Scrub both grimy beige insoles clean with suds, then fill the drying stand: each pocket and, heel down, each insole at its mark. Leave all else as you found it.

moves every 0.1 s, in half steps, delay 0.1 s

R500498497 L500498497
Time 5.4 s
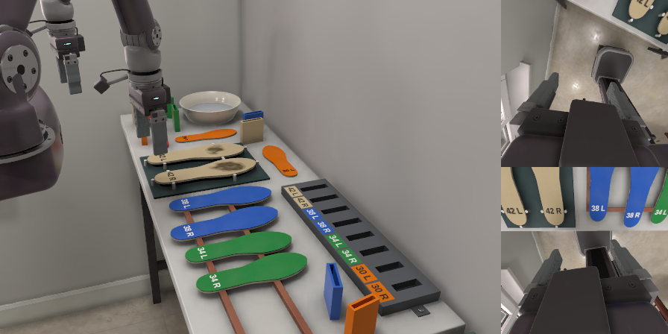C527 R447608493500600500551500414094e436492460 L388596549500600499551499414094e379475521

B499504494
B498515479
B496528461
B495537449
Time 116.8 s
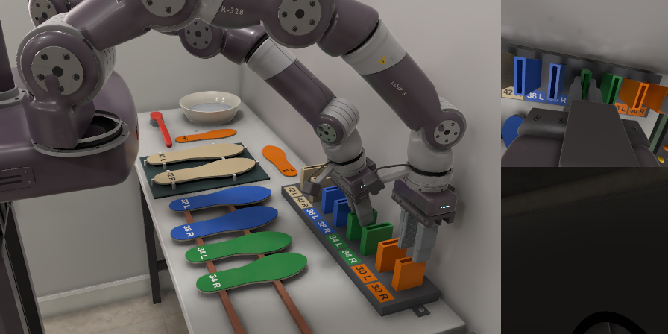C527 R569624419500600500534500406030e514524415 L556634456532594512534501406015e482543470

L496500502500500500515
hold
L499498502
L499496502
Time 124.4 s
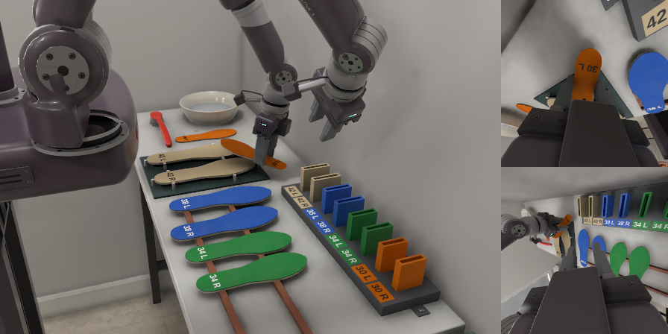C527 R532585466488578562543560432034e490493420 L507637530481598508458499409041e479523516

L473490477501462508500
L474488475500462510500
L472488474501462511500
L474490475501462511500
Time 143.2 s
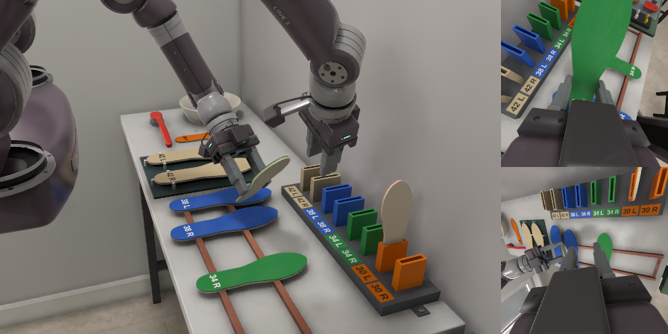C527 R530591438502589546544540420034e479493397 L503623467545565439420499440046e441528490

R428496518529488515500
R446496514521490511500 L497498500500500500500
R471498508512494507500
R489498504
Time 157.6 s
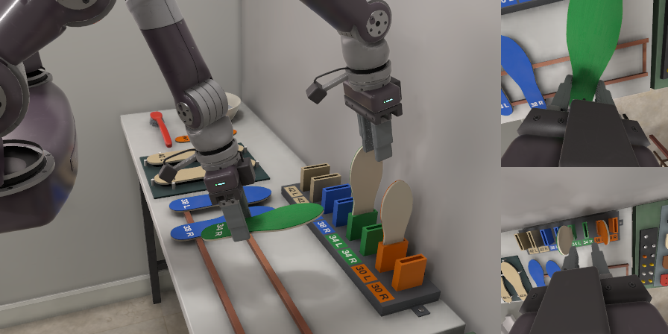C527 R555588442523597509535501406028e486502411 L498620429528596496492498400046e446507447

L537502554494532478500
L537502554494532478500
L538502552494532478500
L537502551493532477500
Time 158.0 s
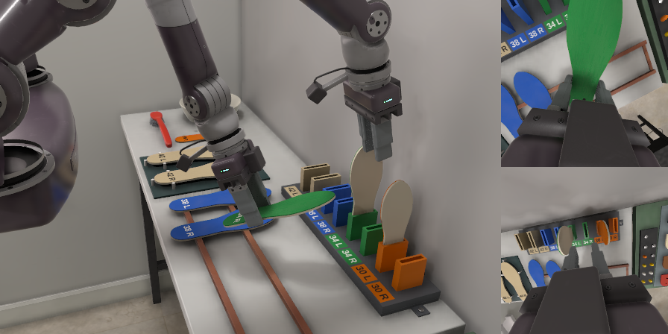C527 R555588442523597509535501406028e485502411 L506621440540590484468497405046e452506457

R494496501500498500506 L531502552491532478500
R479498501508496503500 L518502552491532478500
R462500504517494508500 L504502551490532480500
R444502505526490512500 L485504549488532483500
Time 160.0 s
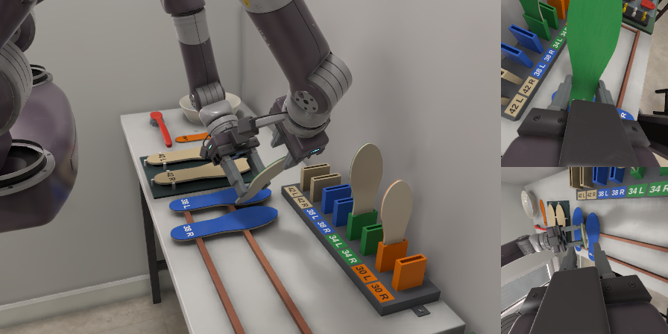C527 R515590445486574566544564437034e481496396 L503624467544564437418499442046e457520497

R491530528
R490530530502500501500
R491528528
R492526527503500500500
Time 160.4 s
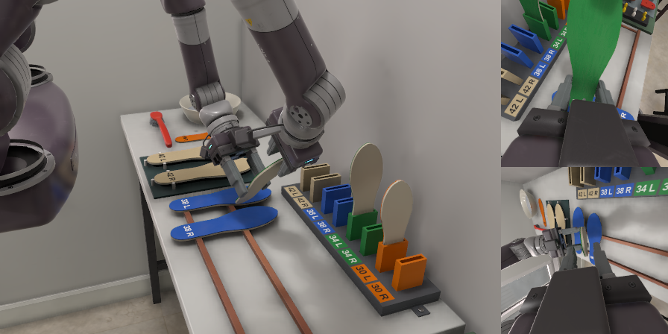C527 R513598452484573566544566438034e483501400 L503624467544564437418499442046e457520496

R493524522
R495514514
hold
hold
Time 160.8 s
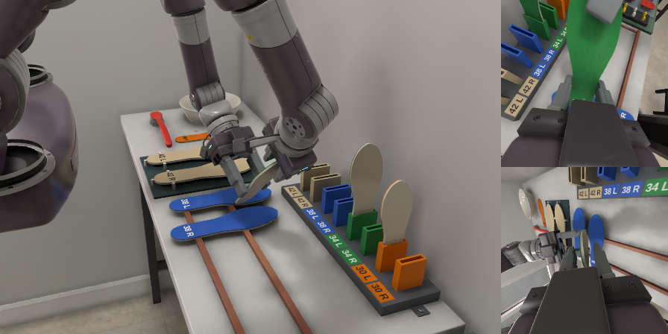C527 R512603457484572567544566439034e484505404 L503624467544564437418499442046e457520496

R498496499500500500466
R498498499
hold
hold
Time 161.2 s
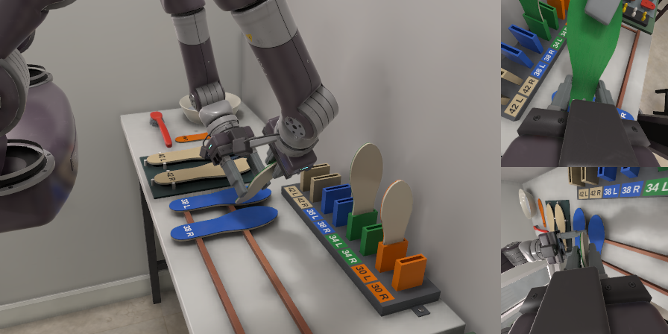C527 R512603457484572567544566439009e484505404 L503624467544564437418499442046e457520496

hold
hold
L498498499500500500514
hold
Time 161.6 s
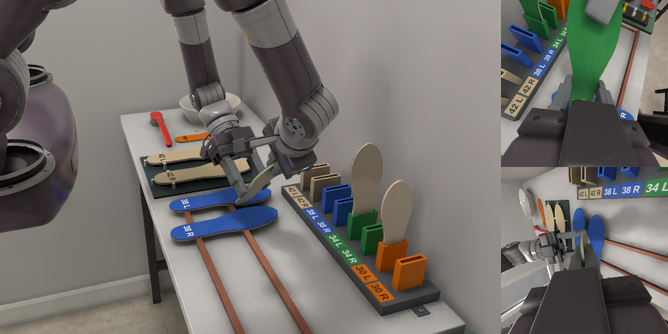C527 R512603457484572567544566439009e484505404 L503624467544564437418499442046e457520497

hold
hold
hold
hold
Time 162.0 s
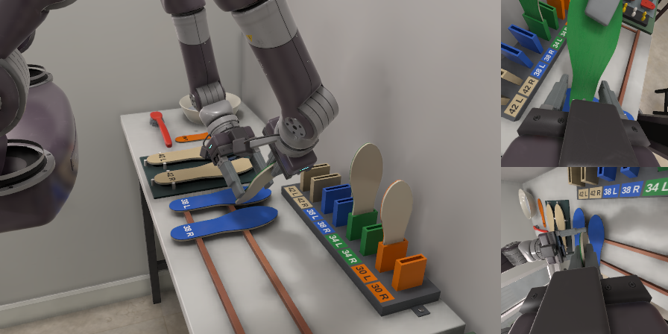C527 R512603457484572567544566439009e484505404 L503624467544564437418499442060e457520496

R511490486495502496500 L494484521501496498500
R528480471490504493500 L496474545502492497500
R542460459481508488500 L519478565505482494500
R551442451474510485500 L544492574509470492500
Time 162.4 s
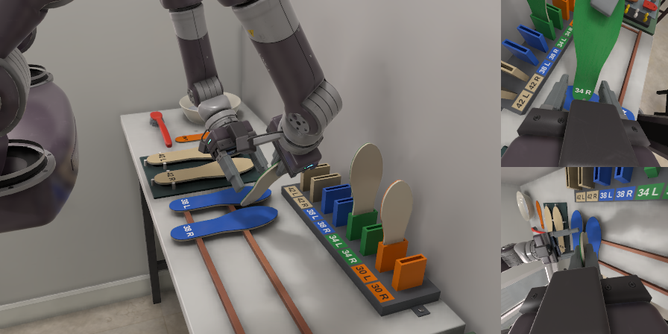C527 R515601454487575565545563437009e483503402 L503621471546564439420500440060e455518499

R557430448471512482500 L558498582510464490500
R560430448471514482500 L557498587512462491500
R565434454471514482500 L552496590512462491500
R568442464469512484500 L544494594512462491500
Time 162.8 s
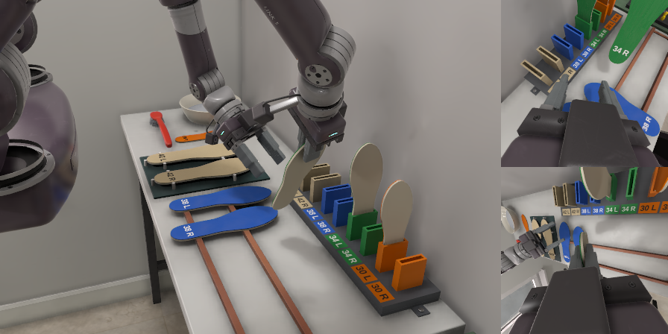C527 R527588443501587550545544422009e478491399 L513620488562564456436509424060e454518503

R578464484468512486500 L539494598510460493500
R583486503471512485500 L534496594508462493500
R555498510483508489500 L522498560505476496500
R521500506494504495500e507512510 Le512498507
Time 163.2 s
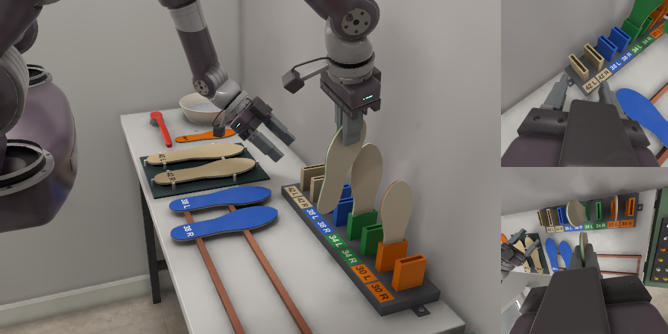C527 R541580439512594532541524412009e479490402 L521619506573564476457517411060e452520506

Re502502504
hold
R497498498 L497498498
hold
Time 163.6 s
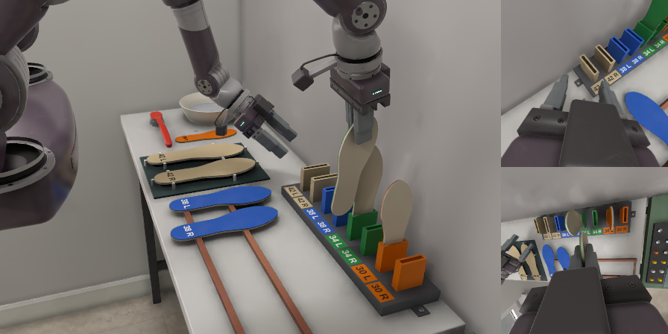C527 R546580440516595527540518410009e480491404 L523619511575563482463518409060e454519507

R516500505494502498500 L503498520501492498500
R552504515483506492500 L511496559504478498500
R575506520476510489500 L513494591505466496500
R568506520477510490500 L512492603505462496500
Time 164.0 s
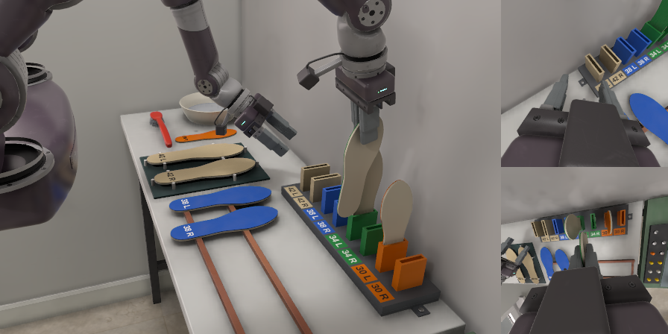C527 R551581441518596521538513409009e483495406 L524619516577563488470520407060e453520508

R544502511486506492500 L505492602505460496500
R518498503 L498490602504460498500
L490490598502460497500
L485490599502458497500
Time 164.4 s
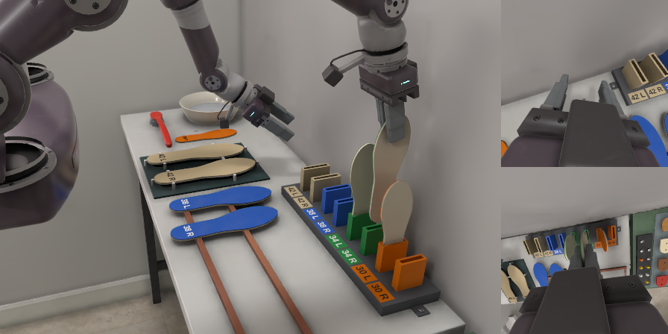C527 R561582444524597509534500406009e488504412 L525618538578561512496523403060e451522512

L481492597501458498500
L479492597498460499500
L474494593497460498500
R498498499498500499500 L466496587496460499500
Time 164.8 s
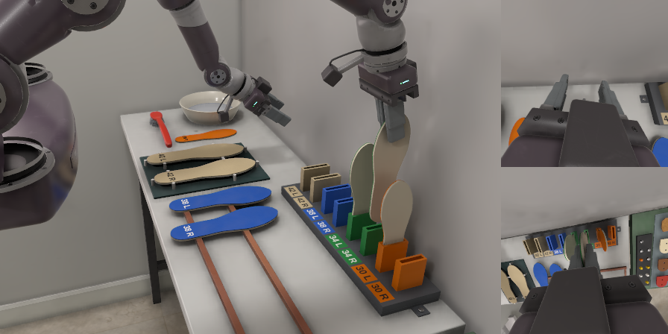C527 R561582444524597509534501406009e488504412 L522617559572560533525523406060e449524516

L458500581493462502500
L446512580491468511500
L438526568490478523500
L431536553488490531500
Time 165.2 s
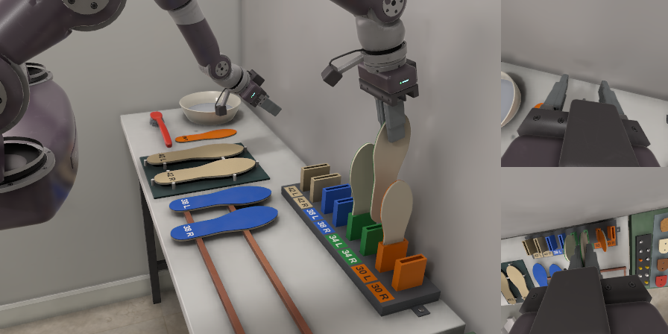C527 R561582444525597509534500406009e487504412 L515618574562563547546519413060e447526521

L435534536486498532500
L449524521489500524500
R498498496 L459516514491500518500
L462512514492498517500
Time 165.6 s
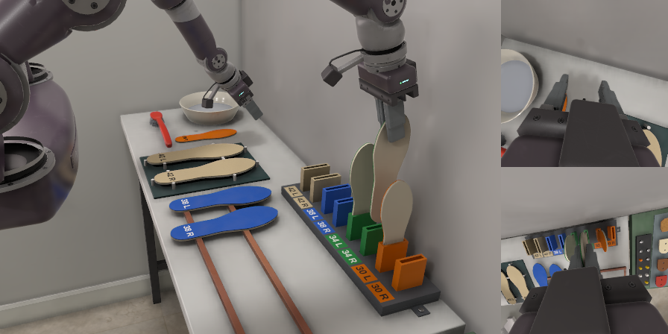C527 R561582444525597509534500406009e487504412 L501626585544579543547521414060e444527526

L459514514492500517500
L449516514487504520500
L429520514479504527500
L419518511475504529500
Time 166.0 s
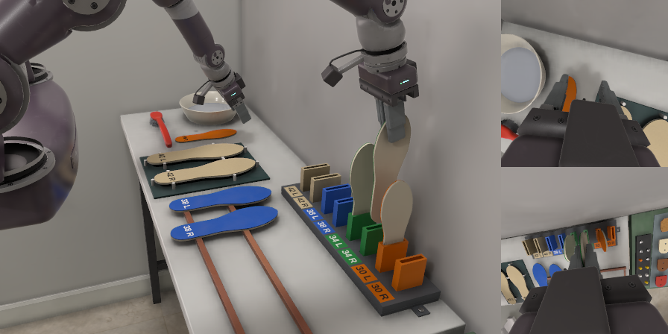C527 R561582444525597509534500406009e488504412 L492629588532587538544521413060e443527531

L411514507475504529500
L412508500474504528500
L411504495472506527500
L415512490472506527500
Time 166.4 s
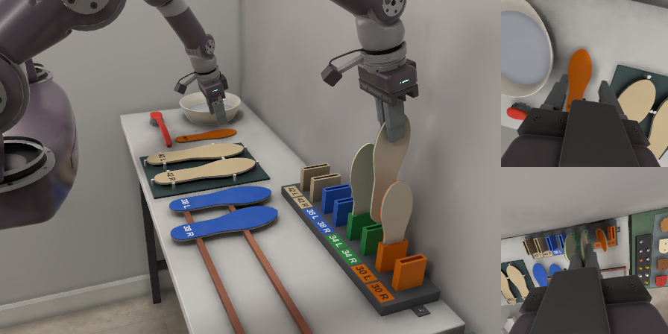C527 R561582444525597509534500406009e487504412 L475633589515597519537512408060e437529536

L422522490475504523500
L449538494483502515500
L478548496
L495536496499500502500
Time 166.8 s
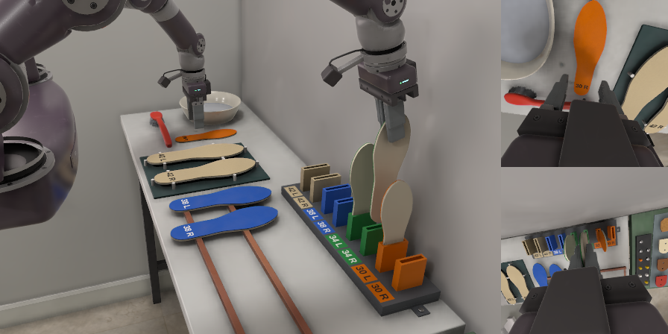C527 R561582444525597509534500406009e488504412 L460638588501600501533501406060e432536540

hold
hold
hold
hold
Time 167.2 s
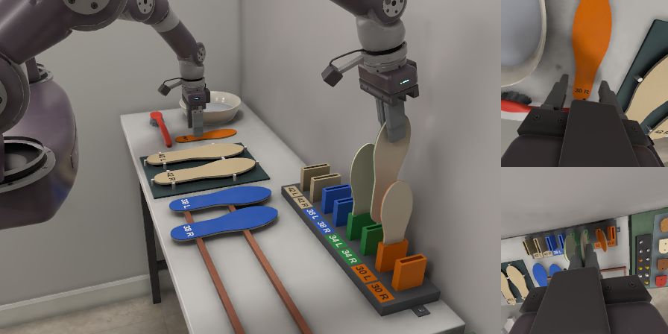C527 R561582444525597509534500406009e488504412 L460643588500600500533500406060e432541541

hold
R500498497
hold
hold
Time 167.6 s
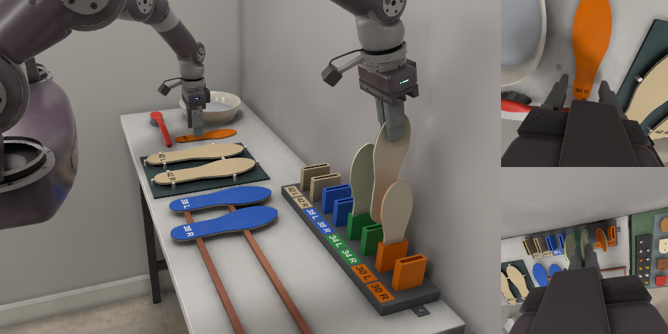C527 R561582444525597509534500406009e488504412 L460643588500600500533500406060e432541541

hold
R498504496502500501500
R496512495 L500496497
R496516495502500501500
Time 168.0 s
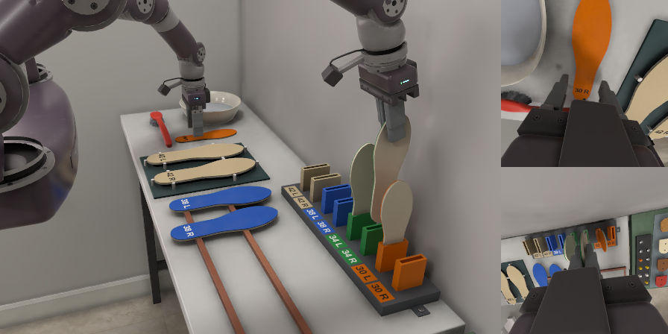C527 R561582444524597509534500406009e488504412 L460643588500600500533500406060e432541541

R498516496
R498514496
R498512496
R497508498 L498498496
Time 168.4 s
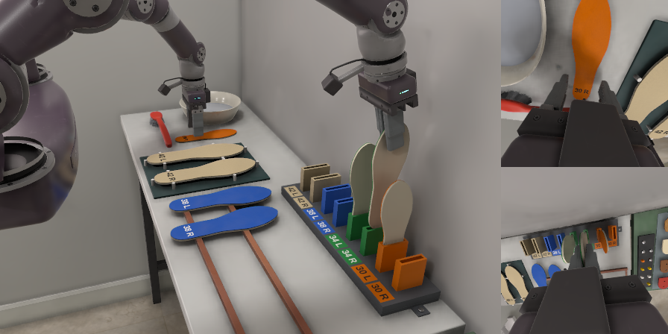C527 R561586444524597509534501406009e489506412 L460643588500600500533500406060e432541541

hold
hold
hold
R500516497
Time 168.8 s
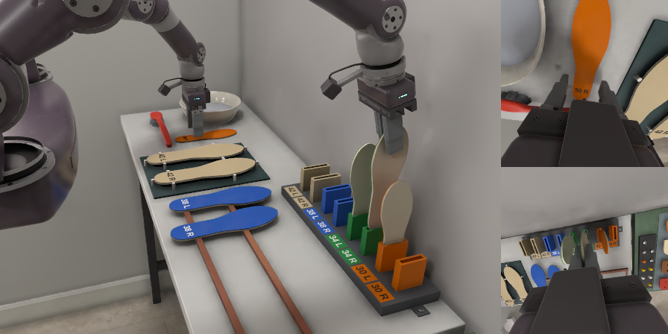C527 R561587444524597509534501406009e489506412 L460643587500600500533500406060e432541541

R500536497
R498548496
R498546496
R497538498
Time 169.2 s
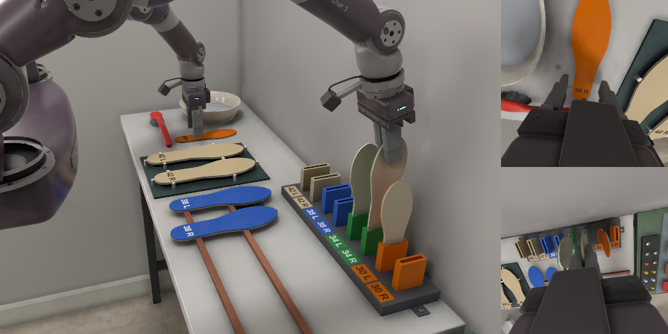C527 R561593444524597509534501406009e490510412 L460643588500600500533500406060e432541541

R497526498
R497516498
R498508496
hold
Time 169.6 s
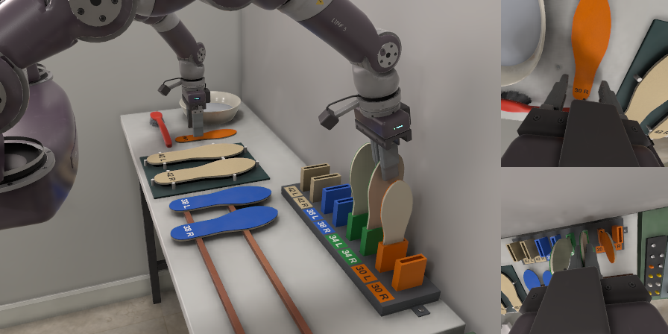C527 R561600444524597509534501406009e491513413 L460643588500600500533500406060e432541541

hold
hold
R498498499500500500519
hold
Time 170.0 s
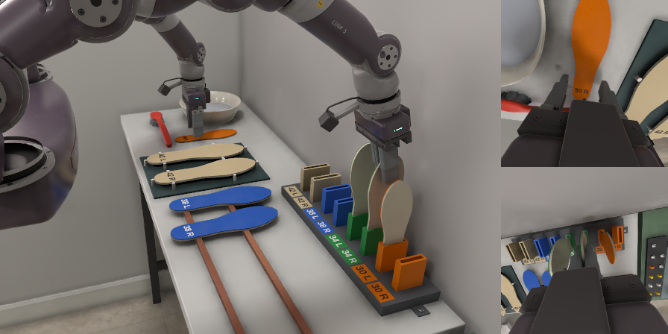C527 R561601444524597509534501406009e491513413 L460643588500600500533500406060e432541541

hold
hold
hold
hold
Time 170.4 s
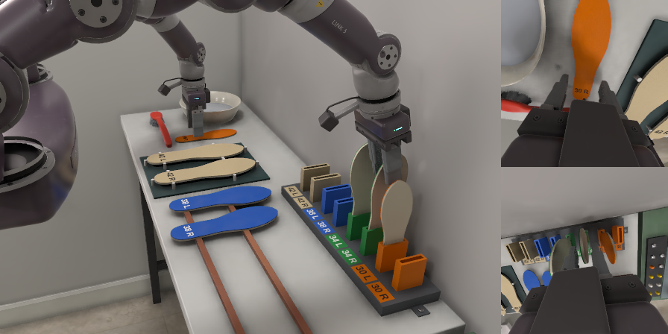C527 R561601444524597509534501406028e491514413 L460643588500600500533500406060e432541541

R494478495 L500508500
R488456493 L502520501
R484444491 L501524498
R483442492 L500522497500500500477
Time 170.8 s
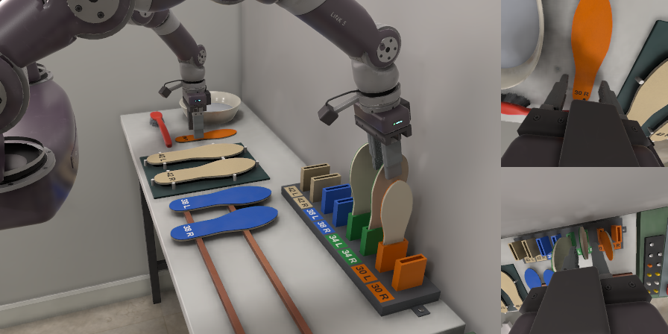C527 R560596443524597509534501406028e490510412 L460645588500600500533500406060e432544541

R486444492 L500512497
R489454494 L500502497
R494474495
R497490498
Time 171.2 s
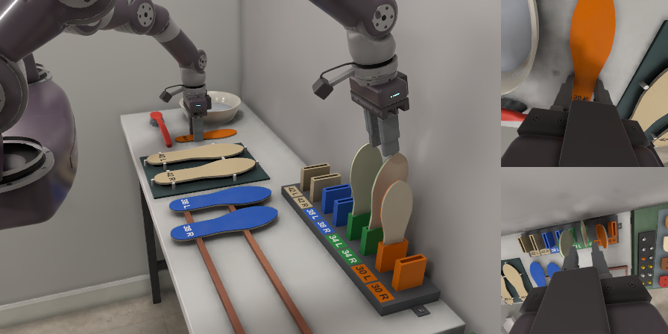C527 R557586442524597510535501406028e486502411 L460648588500600500533500406041e432548540

L500502497500500500495
hold
hold
R480502500509496504506 L501476488502502497500
